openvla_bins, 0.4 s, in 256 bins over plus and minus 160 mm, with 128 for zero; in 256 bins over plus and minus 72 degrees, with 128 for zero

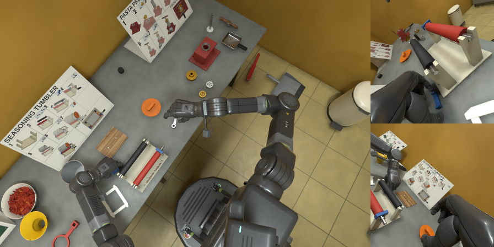R -51 -19 1054, -36 26 89, -92 -24 -30, 31, tips 16 15 124, 15 79 125, 6 43 74, -10 40 66, -21 40 59. L -340 225 1199, -1 27 96, -68 70 -20, 33, tips 15 -13 124, 15 -80 126, 7 -43 74, -10 -41 66, -21 -39 59. Base. Camera 1225, -1 -29 -96

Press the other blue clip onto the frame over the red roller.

137 108 123 132 119 123 81 128 128 128 128 128 128 128 128 128 128 128 128 128 128 128 128 128 128 128 128 128 89 128 128 128 128 128 128 128 128 128 128 128 128 128 128 128 128 128 128
